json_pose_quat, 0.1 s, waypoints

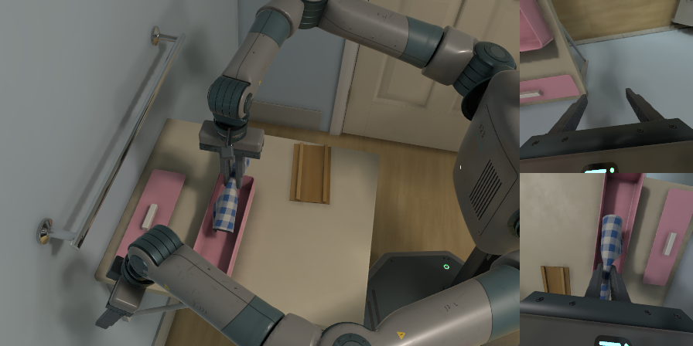R 635 -88 111, 0 0 -100, 97 -24 0, 17. L 873 188 94, 46 -12 -88, 24 97 0, 92. Base. Camera 616 647 1057, -3 -62 -78, -100 4 2
{"right": {"position": [0.635, -0.088, 0.111], "rotation": [0.000, 0.786, 0.618, -0.002], "gripper": 0.017}, "left": {"position": [0.873, 0.188, 0.094], "rotation": [0.241, 0.119, 0.963, -0.031], "gripper": 0.092}, "base": [0.000, 0.000, 0.000]}

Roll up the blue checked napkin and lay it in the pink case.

{"right": {"position": [0.648, -0.036, 0.111], "rotation": [0.001, 0.786, 0.618, -0.002], "gripper": 0.011}, "left": {"position": [0.873, 0.187, 0.094], "rotation": [0.240, 0.120, 0.963, -0.031], "gripper": 0.091}, "base": [0.000, 0.000, -0.001]}
